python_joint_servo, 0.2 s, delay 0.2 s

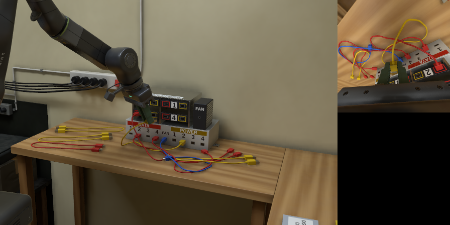R joints 33 32 91 -6 33 12, 487 -372 123, 32 -28 -90, 65 76 0, 16. Torso joints 360. Camera -706 -683 494, 94 19 -27, 20 -98 2
arm.servo_j([0.578, 0.552, 1.580, -0.109, 0.573, 0.213])
arm.gripper.move(0.016)
torso.move(0.360)

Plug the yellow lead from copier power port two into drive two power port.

arm.servo_j([0.608, 0.592, 1.426, 0.226, 0.717, -0.496])
arm.gripper.move(0.000)
